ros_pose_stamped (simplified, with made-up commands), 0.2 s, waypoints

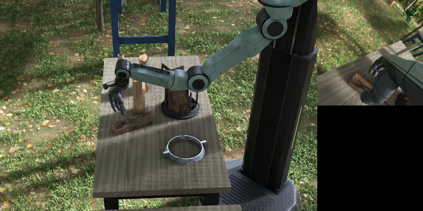R 533 -496 122, 6 31 -95, -28 -91 -31, 66, tips 19 14 149, 27 99 150, 5 99 150, -16 99 145. Base. Camera 1647 841 1412, -58 -56 -59, -69 72 0
pose: {position: {x: 0.5327, y: -0.4961, z: 0.1221}, orientation: {x: -0.977, y: 0.142, z: -0.006, w: 0.157}}
gripper: {position: 0.0662}
thumb: {thumb_x: 0.0193, thumb_y: 0.0139, thumb_z: 0.1487}
index: {index_x: 0.0270, index_y: 0.0988, index_z: 0.1502}
middle: {middle_x: 0.0053, middle_y: 0.0994, middle_z: 0.1503}
ring: {ring_x: -0.0162, ring_y: 0.0995, ring_z: 0.1454}
base: {forward: 0.0000, left: 0.0000, turn_left: 0.000}

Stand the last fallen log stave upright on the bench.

pose: {position: {x: 0.5334, y: -0.4982, z: 0.1090}, orientation: {x: -0.974, y: 0.160, z: -0.002, w: 0.162}}
gripper: {position: 0.0658}
thumb: {thumb_x: 0.0195, thumb_y: 0.0141, thumb_z: 0.1487}
index: {index_x: 0.0268, index_y: 0.0985, index_z: 0.1502}
middle: {middle_x: 0.0052, middle_y: 0.1001, middle_z: 0.1503}
ring: {ring_x: -0.0162, ring_y: 0.0993, ring_z: 0.1454}
base: {forward: 0.0002, left: 0.0000, turn_left: 0.000}
